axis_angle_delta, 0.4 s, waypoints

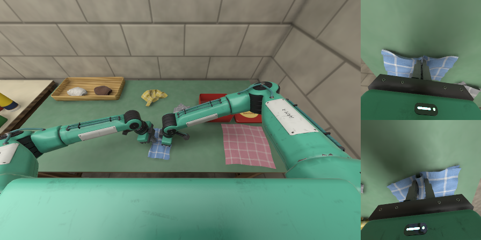R 429 81 15, 3 17 -99, -99 13 0, 20. L 440 155 16, -2 -30 -95, 100 -7 0, 3. Base. Head 0 54. Camera 127 2 661, 58 0 -81, 0 -100 0

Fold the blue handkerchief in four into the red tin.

right position: 0.0 -1.0 -0.2; rotation: -0.94 0.12 -0.31 0.1
left position: -0.1 0.0 -0.3; rotation: 0.67 0.74 0.09 0.3; gripper: 0.0
base: 0.0 0.0 0.0
